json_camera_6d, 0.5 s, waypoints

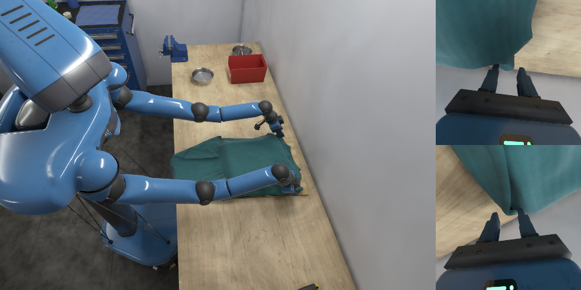R 360 206 1150, 50 43 76, 18 -90 39, 40. L 346 -72 1345, 53 48 70, -4 -81 58, 40. Base. Camera 1991, 3 -58 -81
{"right": {"position": [0.360, 0.206, 1.150], "rotation": [-0.849, 0.057, 0.525, 0.181, -0.903, 0.390], "gripper": 0.040}, "left": {"position": [0.346, -0.072, 1.345], "rotation": [-0.850, 0.336, 0.406, -0.041, -0.810, 0.585], "gripper": 0.040}, "base": [0.000, 0.000, 0.000]}

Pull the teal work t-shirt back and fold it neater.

{"right": {"position": [0.361, 0.208, 1.152], "rotation": [-0.849, 0.057, 0.525, 0.181, -0.903, 0.390], "gripper": 0.037}, "left": {"position": [0.346, -0.071, 1.346], "rotation": [-0.848, 0.332, 0.413, -0.034, -0.812, 0.583], "gripper": 0.037}, "base": [0.000, 0.000, 0.000]}
